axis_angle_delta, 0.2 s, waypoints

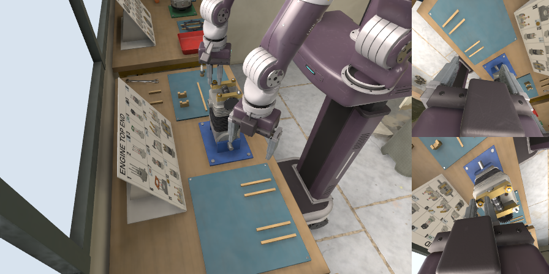R 421 -34 271, 0 0 -100, -94 33 0, 20. L 398 269 282, 0 0 -100, 70 -72 0, 94. Base. Camera 587 657 787, -12 -65 -75, -98 21 -2

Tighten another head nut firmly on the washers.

right position: 0.0 0.0 0.1; rotation: 0.00 0.00 1.00 26.0
left position: 0.0 -0.1 0.0; rotation: 0.33 -0.09 -0.94 0.3
base: 0.1 0.1 0.0
